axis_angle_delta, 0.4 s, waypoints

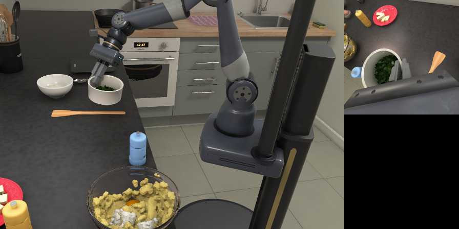R 562 194 205, 24 59 -77, 93 -37 1, 7. Camera 64 1131 691, 19 -84 -51, -96 -26 8

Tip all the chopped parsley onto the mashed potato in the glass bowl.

position: -4.3 9.2 0.1; rotation: 0.05 0.01 1.00 11.6; gripper: 0.0
